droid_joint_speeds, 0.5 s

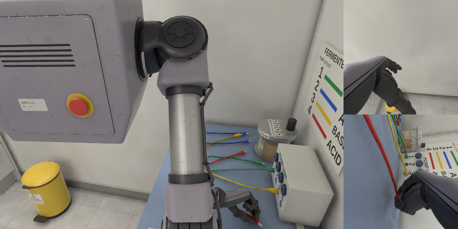R joints -47 4 94 -74 -67 73, 74 -447 34, -38 -66 -65, 77 -62 18, 8, tips 15 36 124, 22 61 126, 5 56 124, -11 40 62, -27 38 56. L joints 24 -13 105 -25 -89 16, 569 236 288, 7 -3 -100, -92 -38 -5, 96, tips 15 12 123, 26 -105 124, 5 -106 125, -16 -106 122, -40 -102 103. Torso joints 573. Base. Camera -419 -249 713, 86 10 -50, 9 -100 -4

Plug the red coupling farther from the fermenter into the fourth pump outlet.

[-0.06, 0.00, 0.15, 0.03, -0.03, -0.09, 1.00, 0.002, 0.011, -0.005, 0.000, -0.005, -0.003, 0.000, -0.003, -0.001, 0.000, 0.002, -0.006, 0.000, 0.002, -0.007, 0.00, 0.00, 0.00, 0.00, 0.00, 0.00, 0.00, 0.000, 0.000, 0.000, 0.000, 0.000, 0.000, 0.000, 0.000, 0.000, 0.000, 0.000, 0.000, 0.000, 0.000, 0.000, 0.000, 0.000, 0.000, 0.000]
